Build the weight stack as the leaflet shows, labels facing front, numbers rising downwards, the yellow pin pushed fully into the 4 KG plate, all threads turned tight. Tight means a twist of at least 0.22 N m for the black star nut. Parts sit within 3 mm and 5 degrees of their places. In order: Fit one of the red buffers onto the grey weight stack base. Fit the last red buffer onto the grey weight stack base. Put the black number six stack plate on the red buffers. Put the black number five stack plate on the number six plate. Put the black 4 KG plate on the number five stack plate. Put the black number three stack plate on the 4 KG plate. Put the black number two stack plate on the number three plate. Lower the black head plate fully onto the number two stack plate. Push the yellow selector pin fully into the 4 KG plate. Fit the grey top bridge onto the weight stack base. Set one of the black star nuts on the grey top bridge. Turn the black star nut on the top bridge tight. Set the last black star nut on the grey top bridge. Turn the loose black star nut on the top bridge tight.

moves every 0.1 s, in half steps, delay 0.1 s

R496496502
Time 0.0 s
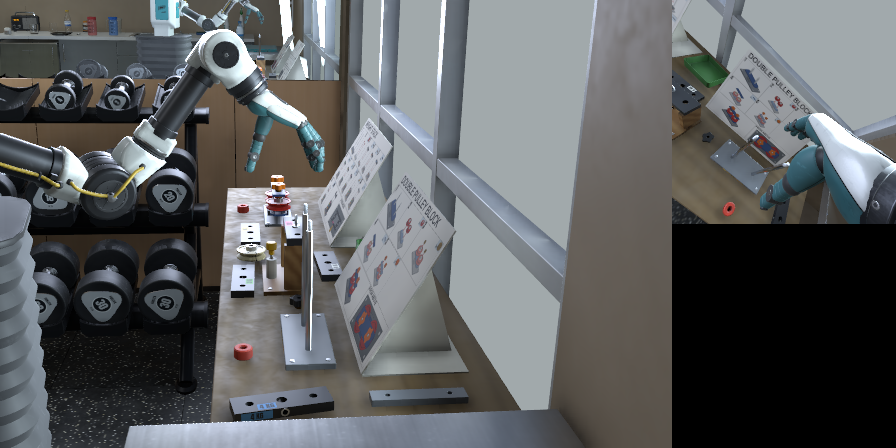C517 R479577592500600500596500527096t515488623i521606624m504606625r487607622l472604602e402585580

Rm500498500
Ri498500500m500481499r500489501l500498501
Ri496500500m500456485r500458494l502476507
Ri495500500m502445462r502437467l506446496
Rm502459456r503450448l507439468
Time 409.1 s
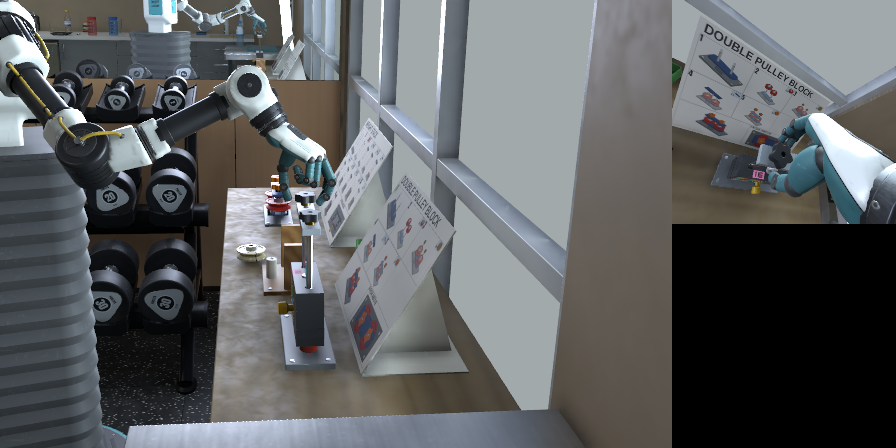C517 R488595605499600499600501493046t515516624i524577625m506578625r490541566l478539559e390577602

R502494500504402498500
R502494500502408500500
R502494502502420500500t500510500i500489500m500489500
R500496504502438498500t500503500i500498500m500498500
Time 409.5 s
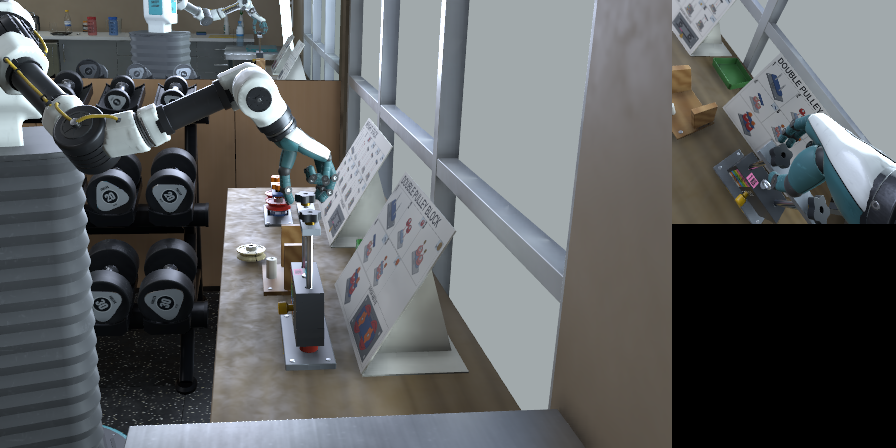C517 R489595604499600499584501554046t515516624i524577625m506577625r490540566l478539559e392569598

R498496504502462498500t501513498i499494499m500494498r500500498l501500498
R496496502500482500500t500503500i500495500m500495500r500499500l501500500
Ri500496500m500496500
Rt500496501i500496501m500497501r500500501
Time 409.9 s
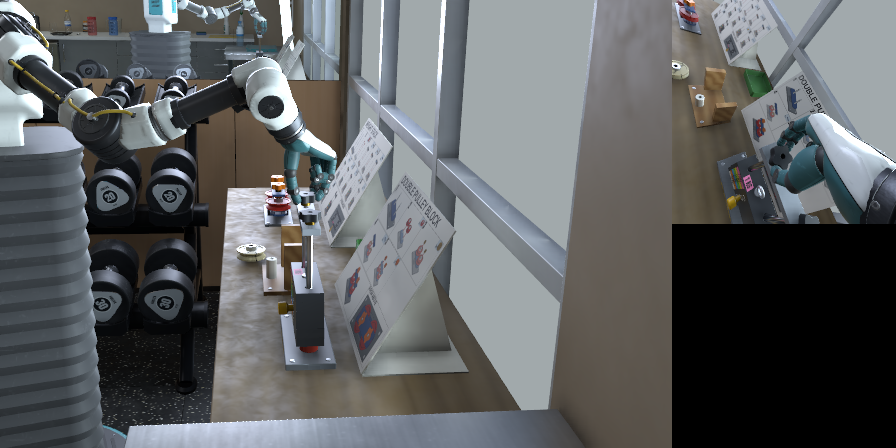C517 R489595605500600500569500572030t515524624i524569625m506569625r490540566l479539559e399565603

Rt500508499i499497499m500497499r500501499
Rt501518496i499493498m500493497r500500497l500500498
R496496500500514500500t501517496r500500497
R494496498500544500500t501517495i499493498m500493497r500500497l501500497
R494496500498572500500t501515496r500500497
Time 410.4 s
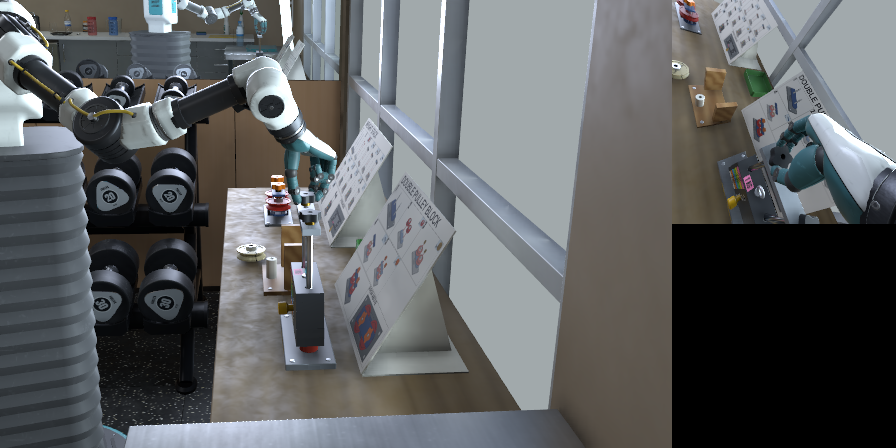C517 R489595605500600500571500571026t515526624i524567625m506567624r490540564l479539558e399565603

R494496502498586498500t501516496i499491498m500492498r500500497l501501498
R496496502500592498500t502517495i498488497m499490497r500500497l500500498
R496496502500598498500t503519495m499489497r500500497l500500498
R496496502500608500500t503517495i498489497l500500498
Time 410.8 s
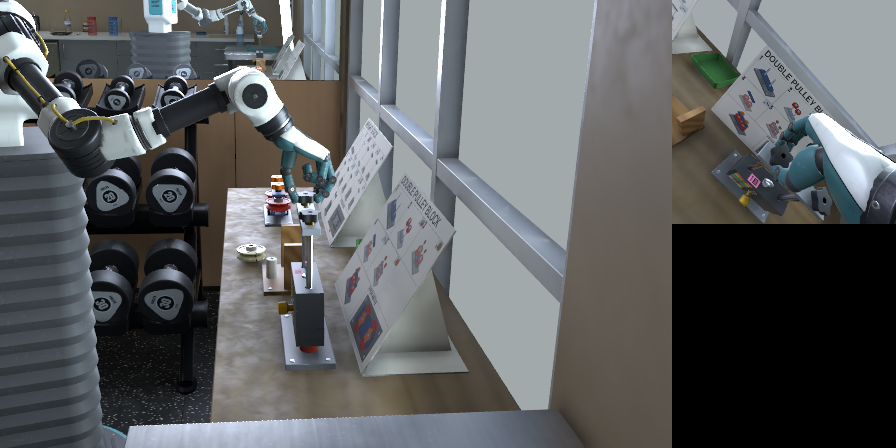C517 R489595605500600500596500527025t514527624i524567625m506567625r490540561l479540555e389571596

R496496502500614500500t502516495i498490497m500492497r500501497l500501498
R494496502500620500500t502514496l500501498
R494496502500620500500t501513497i498491498m501494498
R494496504500622502500t501512497r500501499l500501499
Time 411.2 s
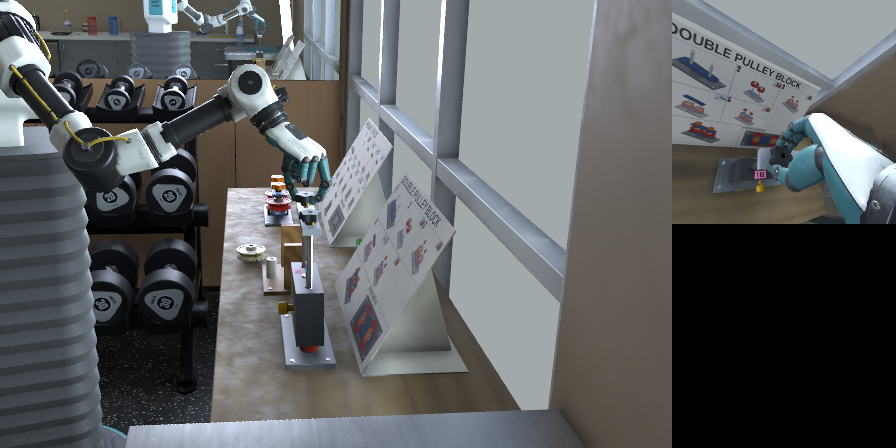C517 R489595604501600500589500455024t515527624i524567625m505566625r490541557l479541552e393581610

R494496504500620502500
R494498504500618502500t501512497i498492498m500495498r499502499
R494496506500606502500t501511497i499493498
R494496506500590502500t500510498m500496499
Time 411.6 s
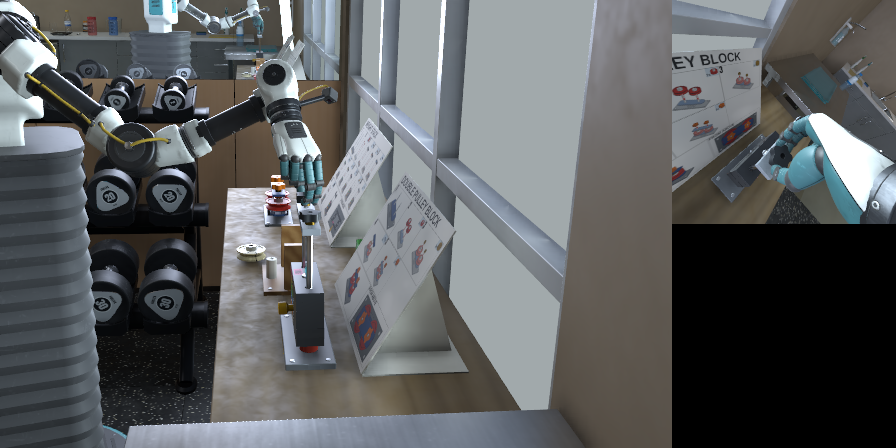C517 R489595605501600501531500405025t516527624i524567625m506566625r490542556l478541551e406579632

R494496506500562502500t500505499i499497499m500498499
R494496504500534502500t500499500i499500500m500499500r501499500
Rt500497500i499502500m500502500
Rt500495500i500504500m500504500
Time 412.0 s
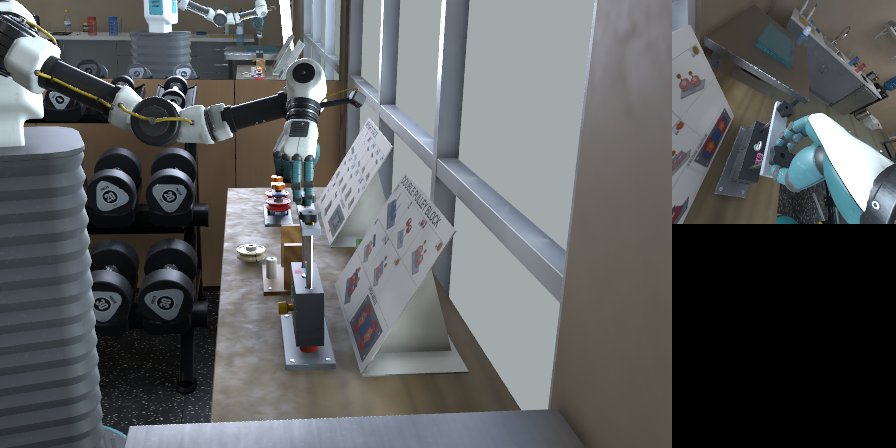C517 R489595605501600500486500401026t516526624i525568625m506567625r490542556l478542551e414567642

Rt500490500i500510500m500510500r500499502l500499502
Rt500492500i499509500m500510500r500499506l501497503
Rm500506500l500498505
Rt499499500i499501500
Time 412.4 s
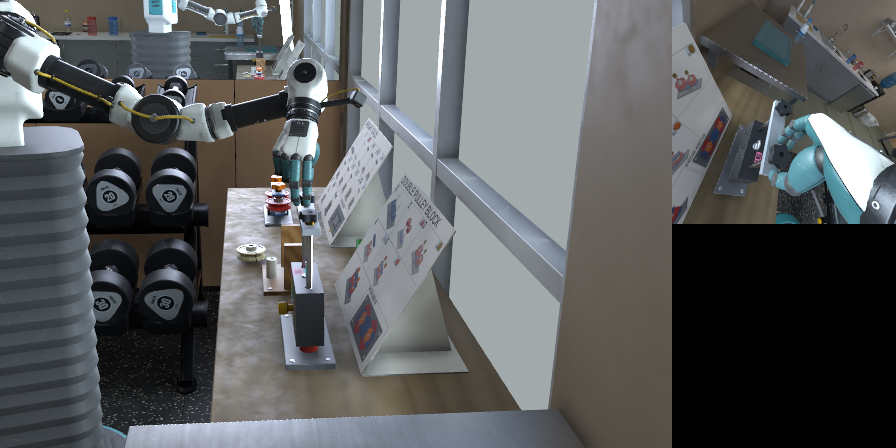C517 R488595605500600500485500401044t516518624i524577626m506576625r491541559l478540553e414567642

Ri500499500r499500502l500500502
R498498500r499500502l501500502
Ri500499500
R498496500r500500502l500500502
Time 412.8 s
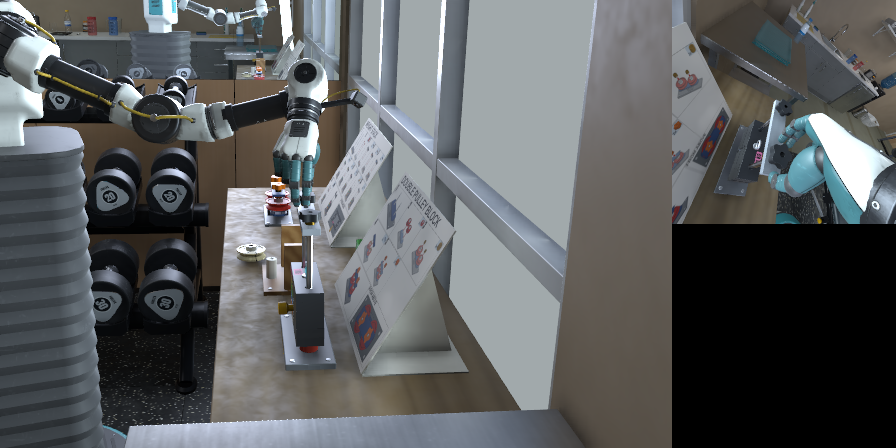C517 R489595605500600500485500401047t515516624i524578626m506578625r490540563l478539557e414567642

Rr500500502l500500502
Rr500500502
hold
R496496502500496500500
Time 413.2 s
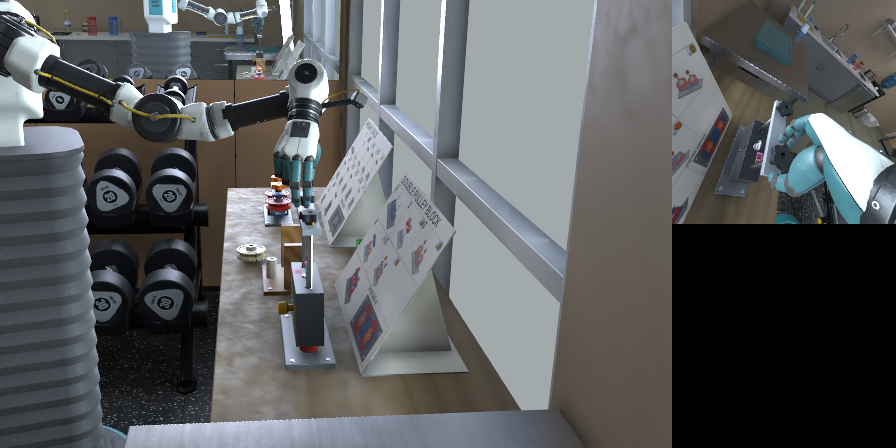C517 R489595605500600500485500401046t515516624i524578626m506578625r490540566l478539559e414566642

R496496502500472500500
R494496500500442500500
R494496498500412500500
R494496498500396500500
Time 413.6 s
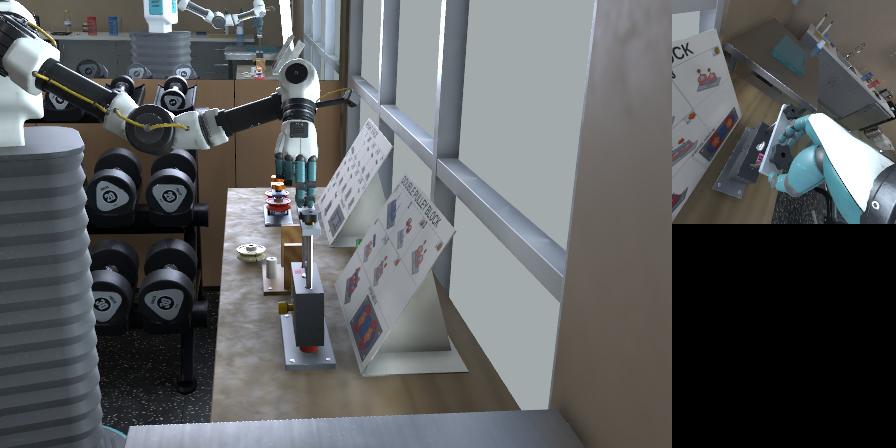C517 R489595605500600500509500400046t515516624i523578626m506578625r490540566l478539559e411572639

R496494500500386500500
R498494500500380498500
R500494502500374498500
R500496502500374500500
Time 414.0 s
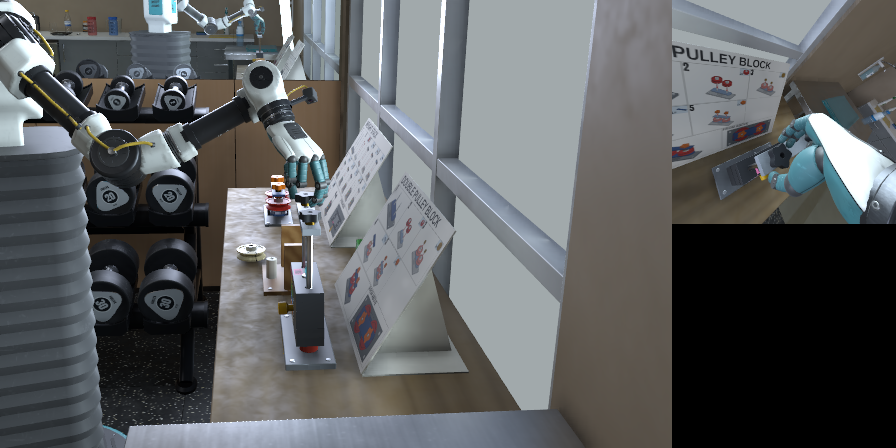C517 R489595604500600499576500435046t515516624i523578626m506578625r490540566l478539559e399582621

R498496502502380500500
R500494502504388500500
R500494502504398500500
R502494502504402498500
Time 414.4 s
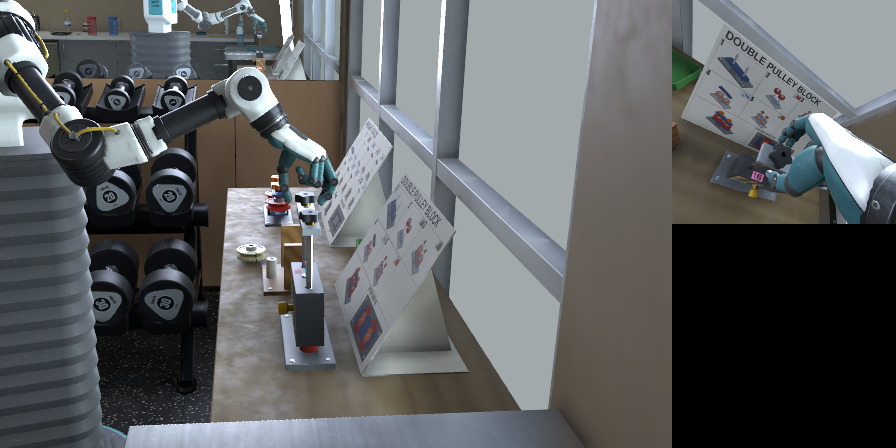C517 R489595604499600499600501507046t515516624i523578626m506578625r490540566l478539559e389575600

R502496500502408498500t500502500i500497500m500498500
R500496500502424498500t500511500i500488500m500488500
R500496502502446500500
R498496504502470500500t501506499i500497499m500498499
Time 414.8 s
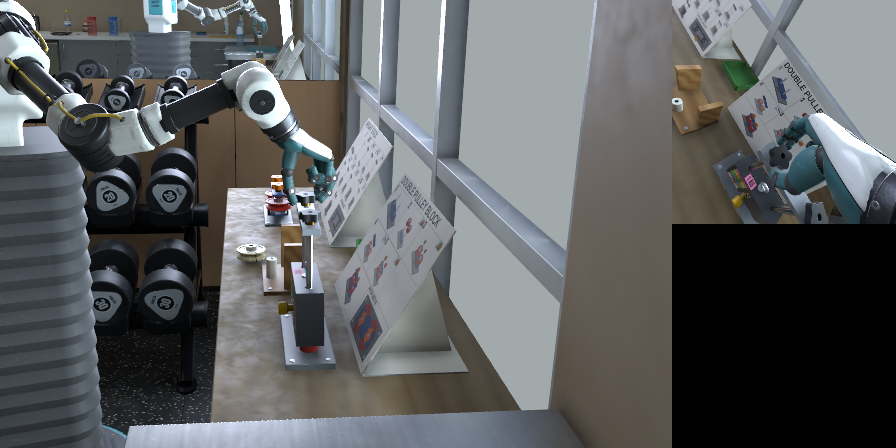C517 R489595604500600500581500559034t515522624i524571626m506571625r490540566l478539559e394568599

Rt501512497i499495498m500498498r500500497l500501498
Rt501518495i499493498m500496498l501500497
R496494502t500511497i499496499m500497499r500500497l501501497
Rt501513497i499494499m500498500r500500497l501501498
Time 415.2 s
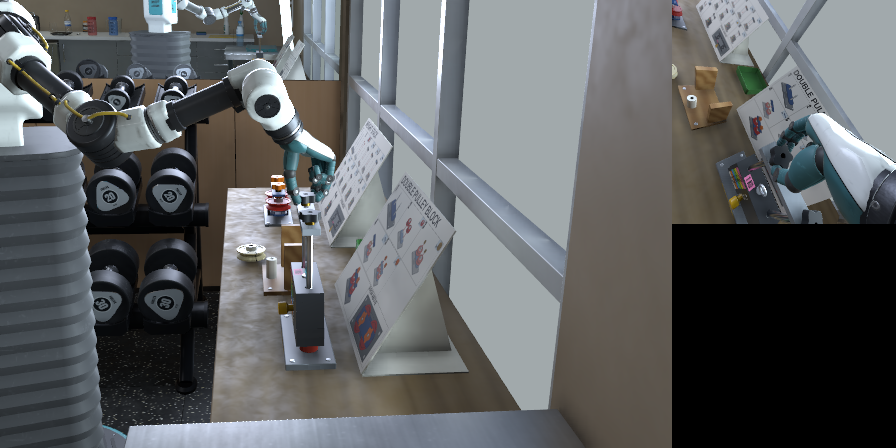C517 R489595604500600500575500566026t515527624i524570625m506567624r490540563l479539557e397566602

Rt501515496i499491498m500497499l501500498
R498494502498522500500t502517495m500495498r500500497l500500498
R498494500498550500500t502520494i499489497m500494498l500500498
R496494500500576500500t503523493i498488497m500494498r500501497l500500498
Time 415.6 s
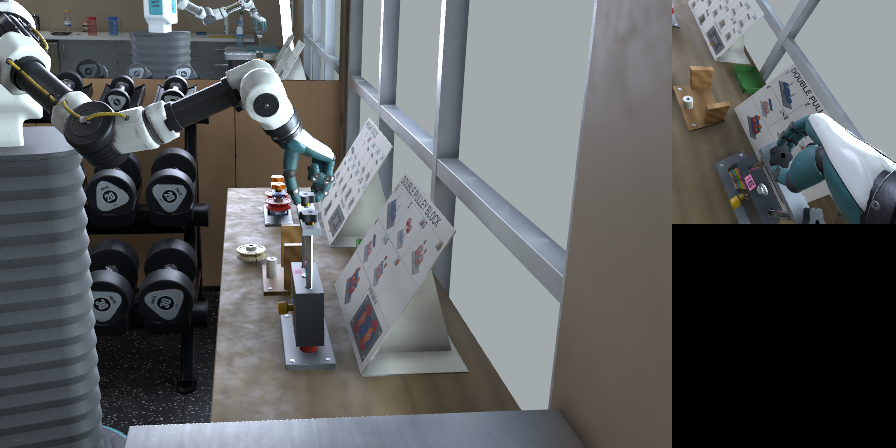C517 R489595604500600500580500560026t515527624i524569625m506566623r490540560l479540555e396567601

R496494502500588498500t503523492l500501498
R496496502500596498500t502519494i498489497m500496499r500501497l500501498
R496496502500604500500t503520493m500495498
R498496502500612500500t503518494r500501498l500501499
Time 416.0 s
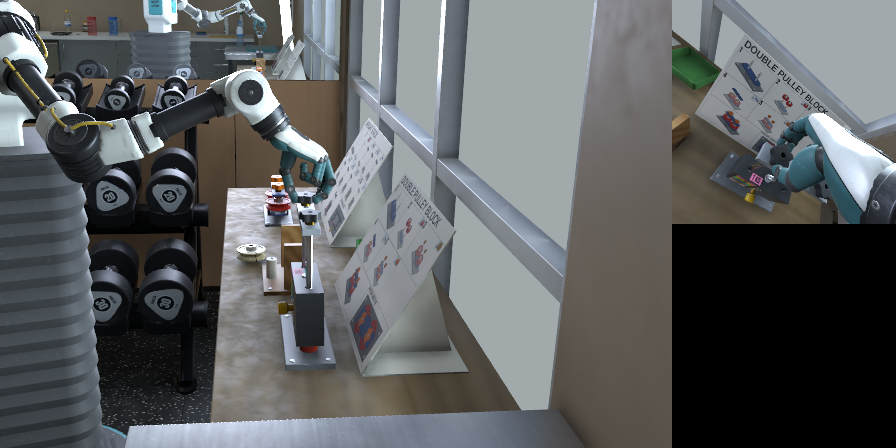C517 R489595604500600500600500506025t514528623i524570625m506566624r490541557l478541552e389572597

R498496502500616500500t502517495m500496498l500501499
R498496504498618500500
R496496504498618502500
R496496504500618502500t502517495i499490498m500497499r499501500
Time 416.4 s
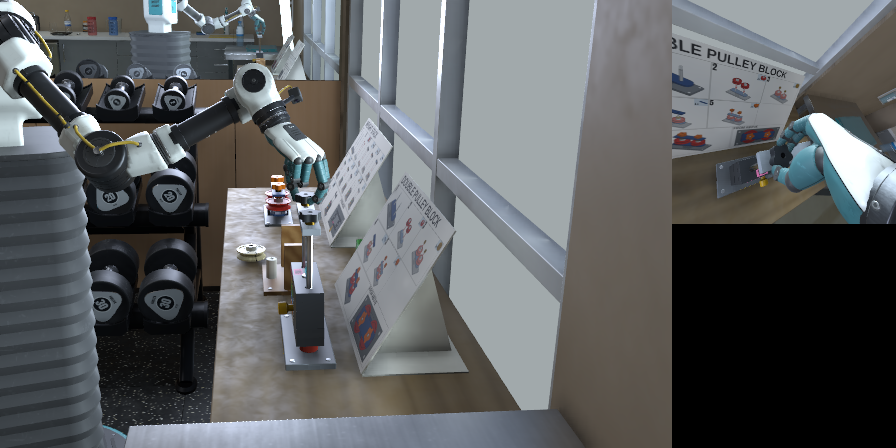C517 R489595605501600501577500436025t514528624i524570625m506566623r490542556l478542551e395582614

R496496502500614502500t503521494i498486497m500492498
R496496502498608502500
R494496504498596504500
R494496504500576502500t503516496i499491498m500495499
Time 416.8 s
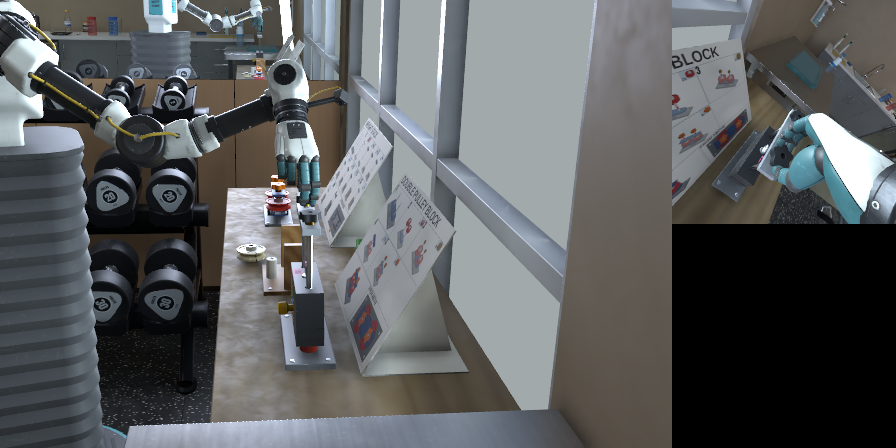C517 R489595605501600500513500401025t514527624i524569625m506565623r489543556l478542551e408577635

R494496504500546500500t501504499i500497499m500499499
R494496504500520500500t500499500i500501500m500501500
Rt500496500i499503500m500503500
Rt500494500i499505500m500505500
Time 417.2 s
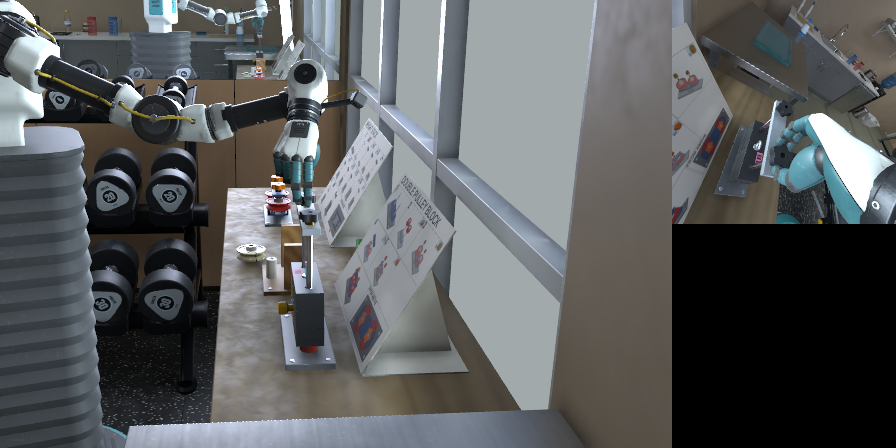C517 R489595605500600500485500401028t514526624i525571626m506567624r489543556l478542551e414567642

R496496502t500490500i499508500m500510501r500500503l500500503
Rt501493500i500507499m500508501r500499504l501498505
Ri500503500r501498507l501498506
Ri500499500l500499503
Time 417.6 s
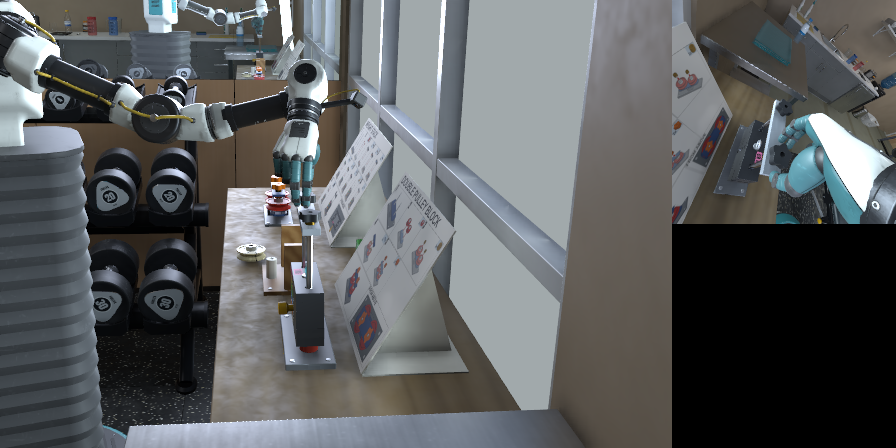C517 R488595605500600500485500401045t514517624i524579625m506576625r490542559l478541555e414567642

R496496500500482500500r500500503l500500502
R496494500500452500500r500500502l500500502
R496496500500420500500m500501501r500500502
R496496500500398500500
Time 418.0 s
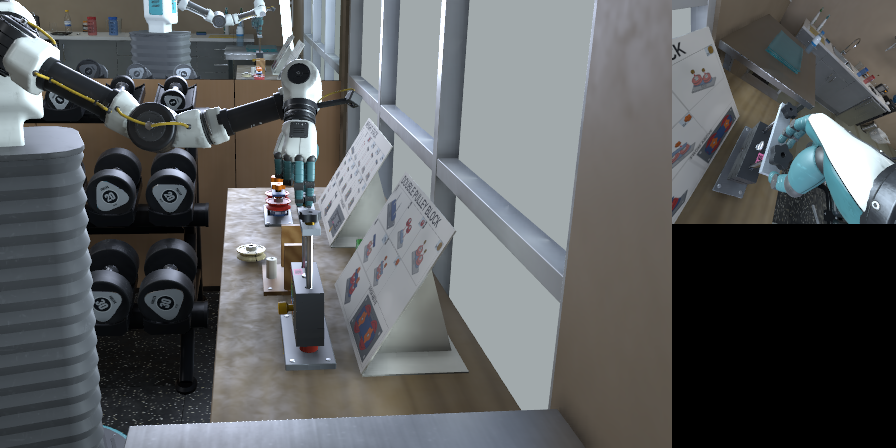C517 R489595605500600500504500400045t515517624i524577625m506576625r490541564l478540558e412571640

R496496498500386500500r500499501l501499501
R498494498500376500500r500499501
R498494500500372500500
R498496502502372498500
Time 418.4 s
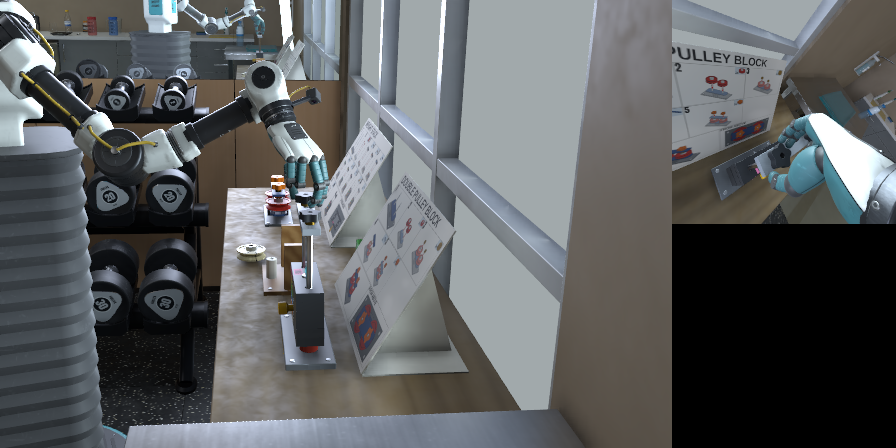C517 R489595604499600499572500431046t515516624i524577625m506577626r490540566l479539559e400582623

R498496504502376498500
R500494504502386500500
R500492504504396500500
R502494502504402500500
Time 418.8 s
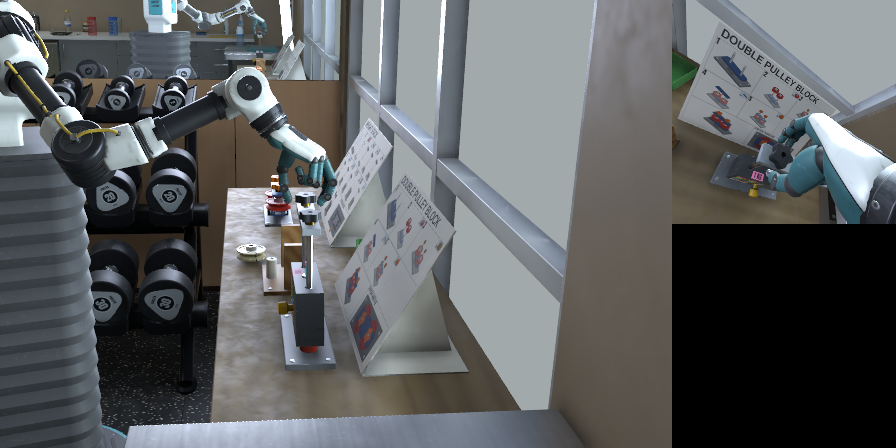C517 R489595605499600498600501504046t515516624i524577625m506577626r490540566l479539559e390576600

R502494500504406498500
R502496500502408500500t500502501i500497500m500497500
R500496502502422498500t500508501i500491500m500491500
R498496506502442500500t501509499i500495499m500495498r500500499l500500499
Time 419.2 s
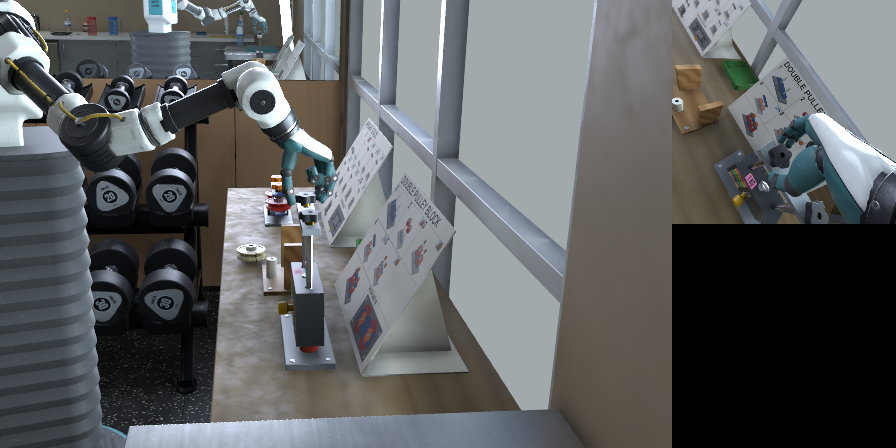C517 R489595604499600499579501561043t515517624i524576625m506576626r490540566l479539559e394568599

R496496502500468500500t500505500i500495500m500494500r499500500l500500501
Rt500504500i500495500m500495500
Rt500498500i500496500m500496500r500500501l500500501
Rt500505499i500498499
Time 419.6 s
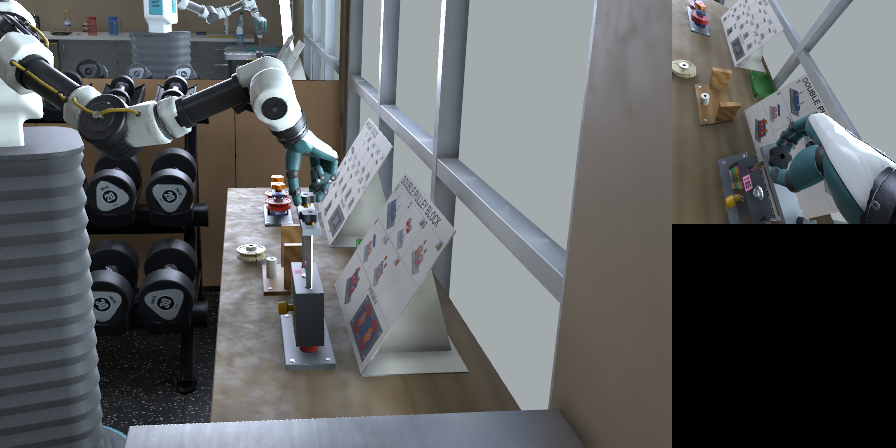C517 R489595605500600500565500576029t515524625i524569626m506567625r490540566l479539560e401564605

R496496502t501515496i499494498m500496498r500501498l500500497
Rt502523493i498489497m500492496r500500497l501500497
R496496502500524498500r500500497
R496494502500554498500t501517496m500494498r500500497l501501497
R494494502500580500500t502519495i499488497m500494498r500500497
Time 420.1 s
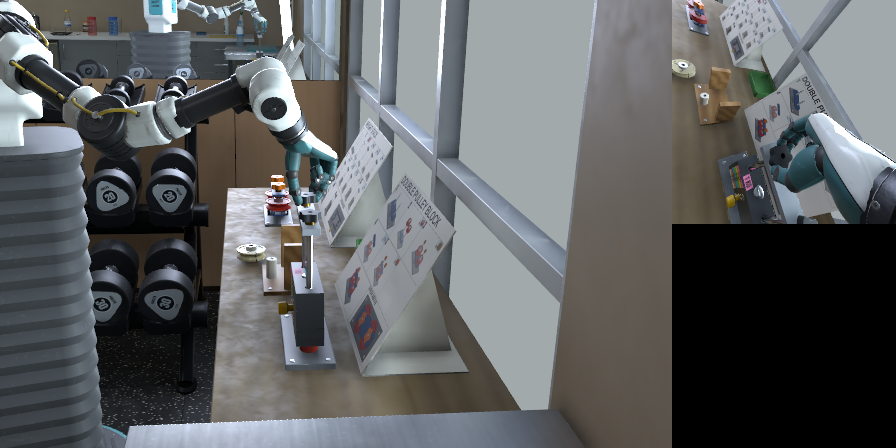C517 R489595604499600500568500573025t515527624i524569625m506565624r490540564l479539557e400565604

R494494502500590500500t502515496i499489498m500495499r500500497l500500498
R496496502500594500500i499490498r500500497l500500498
R496496504500600498500l500500498
R496496504500608500500t503515496i498489497m499493498r500501497l500501498
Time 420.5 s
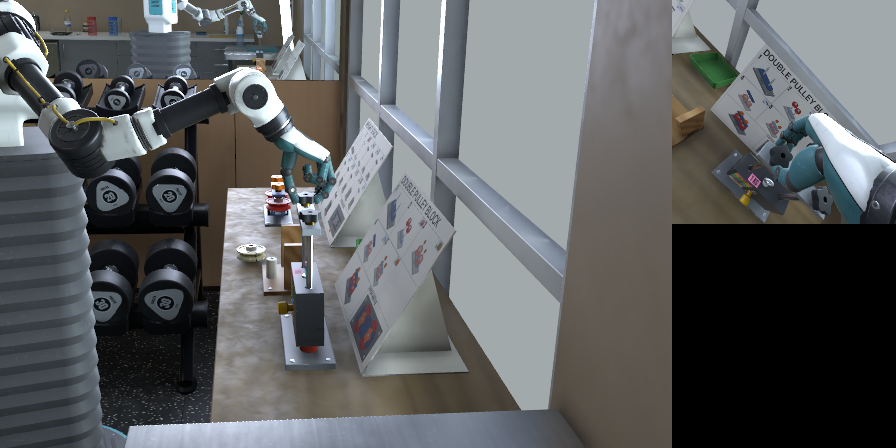C517 R489595604500600500597500525025t514527624i525569625m507566624r490540560l479540554e390571597

R496496504500616500500m499494498l500501498
R496496504500620500500t504513497i498490498r500501498
R494496504498624502500m500495498r500501499l500501499
R494496504498624502500t503513497i498491498l500501499
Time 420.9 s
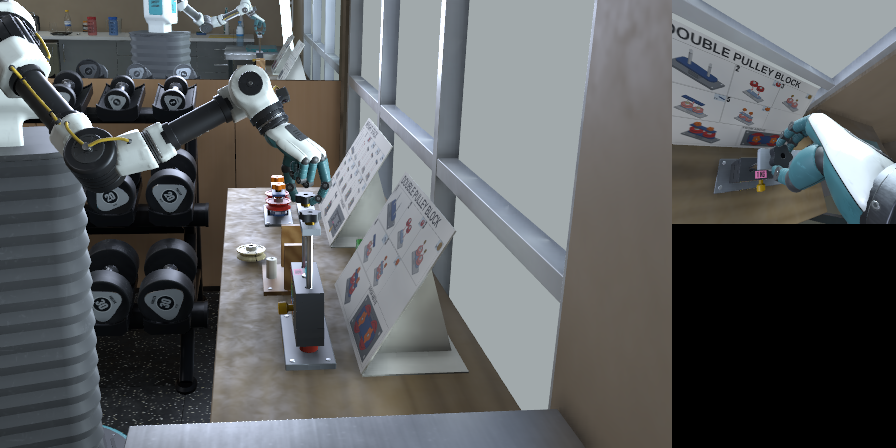C517 R489595604501600501589500454025t514527624i524569625m506565624r490541557l478541552e393581610

R494496506498620502500t502512497m500496499r500501499
R496496506500616502500t502511497m500497499r499501499
R496496506500604502500i499491498r499501499
R494496506500588502500t502509498i499492498m500497499
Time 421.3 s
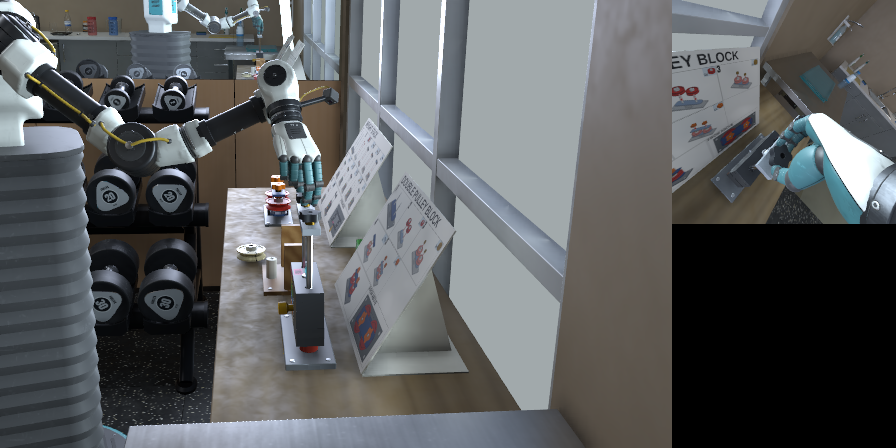C517 R489595605501600500529500404025t515527624i524569626m506565624r490542556l478542551e406579633

R494496506498560502500t501504499i500497499m500499499
R494496506500532502500t500499500i500501500m500501500r501500500
Rt500497500i500503500m500503500
Rt500495500i499504500m500504500
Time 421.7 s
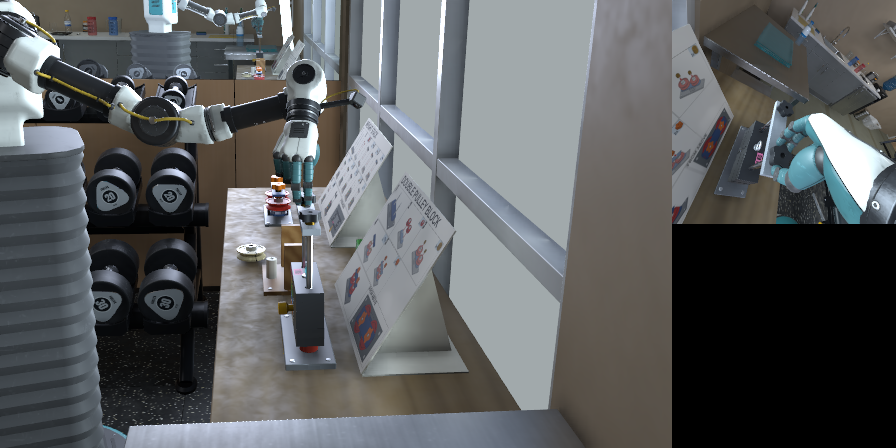C517 R489595605501600500486500401027t515526624i524570626m506566624r490542556l478542551e414567642

R496496502t500491500i499508499m500510500r500499502l500499501
Ri499507499r500498506l501498505
Ri500504500m500506501l500499504
R496496502500490500500i500499500l501498504
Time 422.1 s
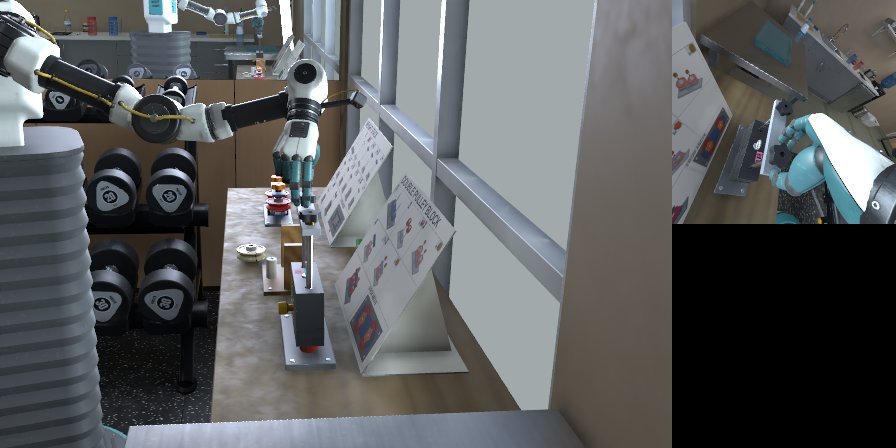C517 R488595605500600500485500401043t515518624i524578625m506575625r491541558l478541552e414567642

R496496500500464500500r499500502l501498503
R496496498500434500500r499500502l501499503
R496496498500408500500r500500502
R496496498500392500500r500500502
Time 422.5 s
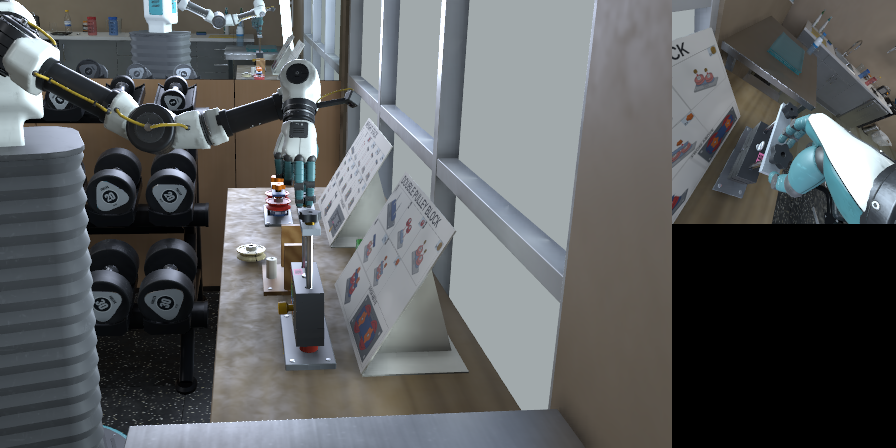C517 R489595605500600500506500400046t515516624i524577625m506577626r490540563l479538557e410573638

R496496500500382500500r500500502l500500501
R498496500500374500500r500500502l500500501
R498496502500372500500l500500501
R498494502502374500500
